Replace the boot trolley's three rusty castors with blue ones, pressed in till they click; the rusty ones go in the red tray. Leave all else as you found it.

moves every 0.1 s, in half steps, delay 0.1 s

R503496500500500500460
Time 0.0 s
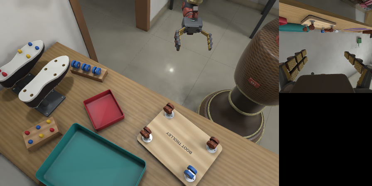C559 R561667409496507400600505496132e599566459

R505496489503496508460
R509496471507490517460
R515494448513480530500
R518494429520472542500
R520492417522466553460
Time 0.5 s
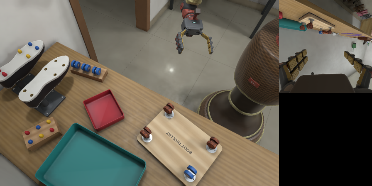C559 R562667402504513401598519507127e598563454

R522494413523464554460
R522494413525464556460
R521494415525464556460
R521494415525464556460
R521496415523464554468
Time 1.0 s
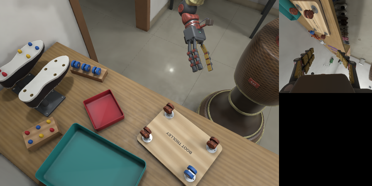C559 R567666377522544413566559547079e604546428

R519496416523466554500
R518496414523466554500
R518496414525464556500
R520498413525464556500
R518498414523466554500
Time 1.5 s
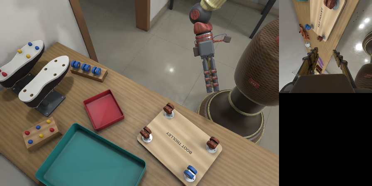C559 R571667357520569431519566572056e616535411

R518498414523466554500
R516500415522464556500
R516502415522464556500
R516504415523466554500
R516506415523466554500
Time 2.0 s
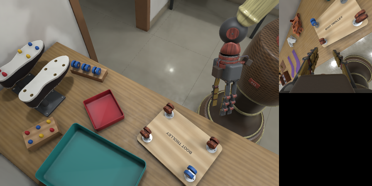C559 R575668333497589454460541582056e637526394

R513510418522466556500
R511516422521466554500
R507520437518470543500
R503522459513478532500
R499516481507488520500
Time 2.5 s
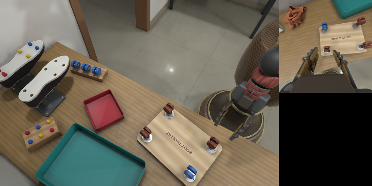C559 R577672315472590465430506571056e643526382

R500506497
hold
hold
hold
R501500502
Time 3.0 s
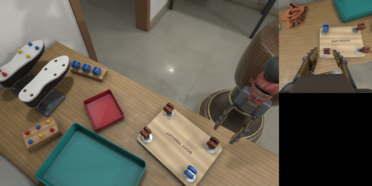C559 R577674314468588466427500569056e643528379

R500504503
R497522502
R492544503
R490572502500502500500
R487584499
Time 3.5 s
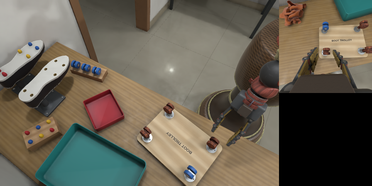C559 R576681313468588466428500569056e642533379

R487584495
R486566490
R490548492
R495528496
R498512501
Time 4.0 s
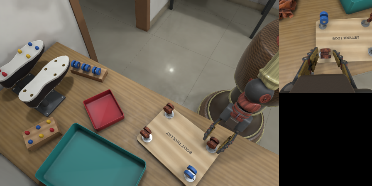C559 R572699311468589467428500570056e638551375

hold
hold
hold
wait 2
R501496504
R501494504
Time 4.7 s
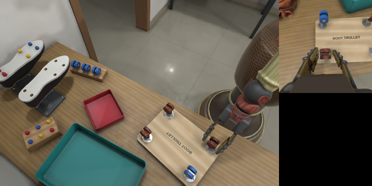C559 R572700311468588467428500570056e638554375

hold
hold
hold
R501494504500500500460
R503490505500500500460
R503492505500500500460
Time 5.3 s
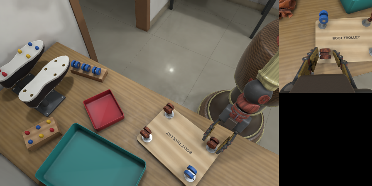C559 R572700311468588467428500570056e639553375

hold
hold
R500496503500500500460
R501496504500500500460
R501496504498500501461
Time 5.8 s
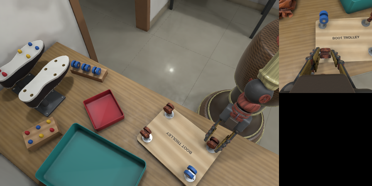C559 R572699311468589467428500570038e639552375

hold
hold
hold
R500488503
R500450503
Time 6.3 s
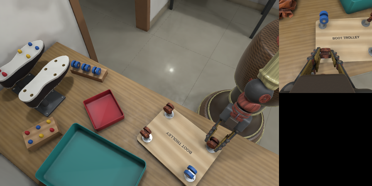C559 R572699311467588466428500569037e639552376

R500406503
R500388503
R503434505
R501476502
hold
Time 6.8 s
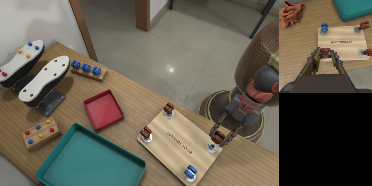C559 R572682312467588466428500570037e640536377

hold
R485488510
R463480516500502500500
R431478524
R409486530502504499500
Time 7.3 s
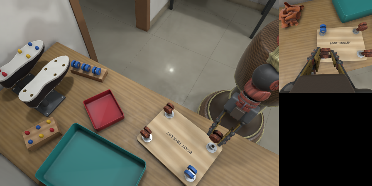C559 R567680313467588467429500570037e636535377

R395488535
R392490537500504500500
R392490537500504500500
R393490539501504502500
R392494537501504502500
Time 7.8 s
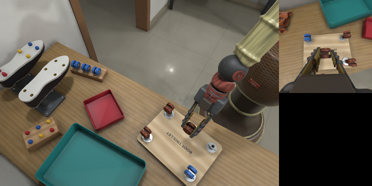C559 R543678320468589468430501572037e624538379

R390496535500506503500
R390496535500506500500
R392496537500508500500
R392498537500510500500
R392502537501512502500
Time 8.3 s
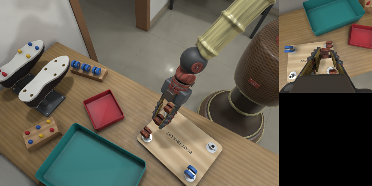C559 R514678329467590470434501575037e609546382

R393502536503512500500
R395502535502512499500
R392504534502512499500
R392508534502512499500
R394510533501512502500
